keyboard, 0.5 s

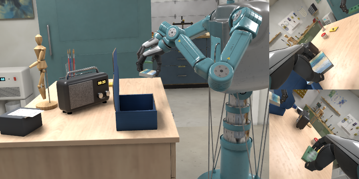R 59 277 1719, -16 98 -5, -93 -17 -33, 51, tips 15 12 124, 21 77 125, 4 79 125. L 57 278 1378, -16 99 6, 92 17 -35, 60, tips 15 -8 124, 21 -83 126, 4 -83 125. Base. Camera 439, -1 25 97, 100 4 0

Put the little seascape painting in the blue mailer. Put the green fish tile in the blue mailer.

R> x15 L> x15 B -1 147 0.4
